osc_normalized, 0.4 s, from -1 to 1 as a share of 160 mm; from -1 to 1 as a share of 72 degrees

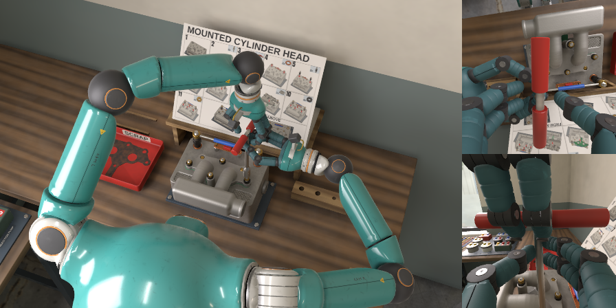R 434 -84 323, 9 100 0, 100 -9 0, 4, tips 0 -11 145, 12 10 146, -12 10 146. L 433 -79 366, 0 0 -100, 27 96 0, 36, tips 0 27 146, 12 -26 147, -12 -26 147. Base. Camera -427 -299 1531, 55 17 -82, 27 -96 -2

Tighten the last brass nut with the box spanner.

[0.002, -0.001, -0.025, 0.006, 0.000, -0.008, 1.00, 0.000, 0.000, 0.000, 0.000, 0.000, 0.000, 0.000, 0.000, 0.000, 0.026, -0.018, 0.036, 0.000, 0.000, -0.143, 0.43, 0.000, 0.000, 0.000, 0.000, 0.000, 0.000, 0.000, 0.000, 0.000, 0.000, 0.000, 0.000]
